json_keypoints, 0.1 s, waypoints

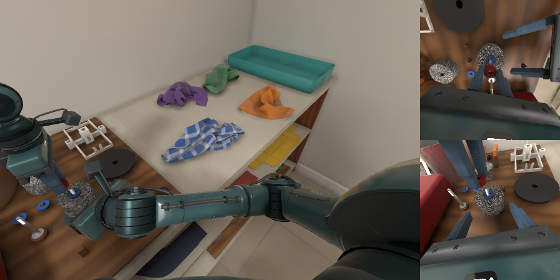R 451 96 918, 70 49 -52, 58 -82 0, 84. L 496 137 967, 0 0 -100, -100 -8 0, 27. Base. Camera 104 -38 1329, 67 -34 -66, -46 -89 0
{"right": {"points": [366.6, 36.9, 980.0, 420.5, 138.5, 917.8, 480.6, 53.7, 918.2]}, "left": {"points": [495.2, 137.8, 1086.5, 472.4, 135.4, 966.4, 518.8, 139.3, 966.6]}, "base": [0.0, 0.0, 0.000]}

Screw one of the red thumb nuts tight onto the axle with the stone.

{"right": {"points": [390.8, 50.5, 964.3, 444.3, 153.2, 903.5, 504.6, 68.5, 902.4]}, "left": {"points": [495.6, 127.5, 1067.4, 485.9, 126.2, 947.4, 506.3, 127.9, 947.4]}, "base": [-0.1, 0.0, 0.000]}
